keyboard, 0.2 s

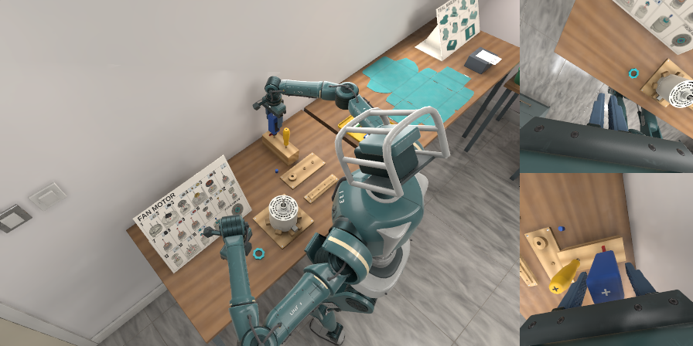R 18 1180 1125, 1 100 0, -64 0 77, 66. L -109 1068 429, 0 100 0, 47 0 88, 9. Base. Camera 2147, -3 82 58, 100 4 0

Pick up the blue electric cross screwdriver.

R> f22
